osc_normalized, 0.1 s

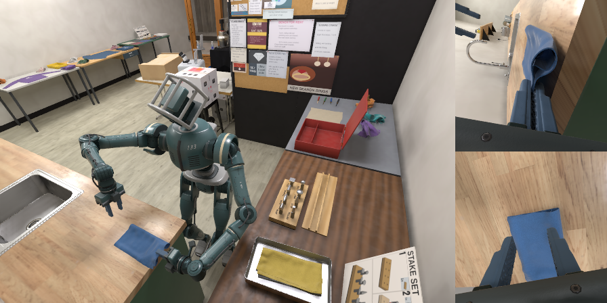R 454 -195 214, 17 -2 -99, -98 13 -17, 40. L 515 53 91, -13 -98 -16, 2 16 -99, 4. Base. Camera 847 564 1005, -73 -32 -61, -35 93 -7

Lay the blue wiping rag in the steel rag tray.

[0.000, 0.000, 0.000, 0.000, 0.000, 0.000, 0.27, -0.003, -0.003, 0.040, 0.049, -0.007, 0.000, 0.99, 0.000, 0.000, 0.000]
